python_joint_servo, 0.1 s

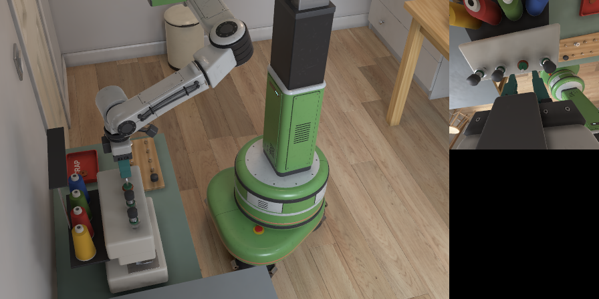R joints -100 88 108 92 -88 -72 12, 612 384 1045, 0 -1 -100, -8 -100 1, 34. Torso joints 595. Base. Camera 709 1486 2128, -24 -69 -69, -94 33 0
arm.servo_j([-1.747, 1.544, 1.891, 1.607, -1.535, -1.256, 0.213])
arm.gripper.move(0.034)
torso.move(0.595)
base.move(0.000, 0.000, 0.000)

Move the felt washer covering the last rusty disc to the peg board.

arm.servo_j([-1.740, 1.518, 1.905, 1.583, -1.510, -1.240, 0.220])
